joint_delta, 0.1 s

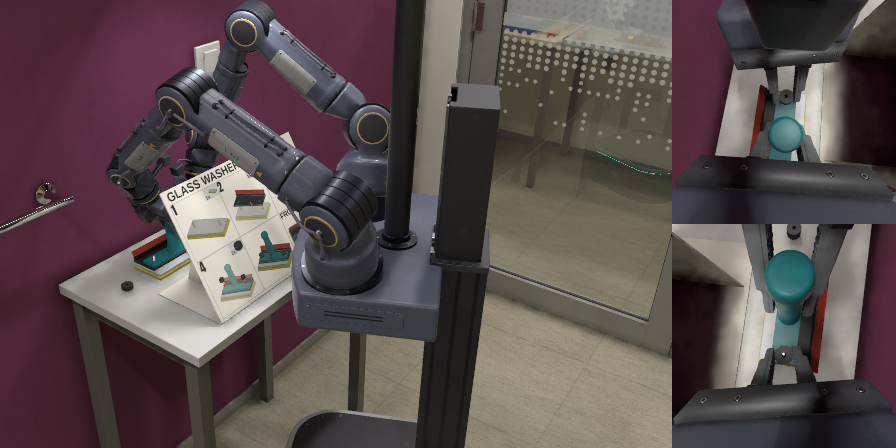R joints -15 54 -30 102 50 34 55, 480 -152 856, 7 36 -93, 97 -22 -1, 25. L joints -23 68 -7 72 22 51 72, 507 -92 889, -19 -45 -87, -92 40 0, 30. Torso joints 581. Base. Camera -121 1331 1741, 14 -86 -49, -99 -17 1

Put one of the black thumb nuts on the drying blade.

R500501502501502497498475 L500507499496499500501470 B500500500
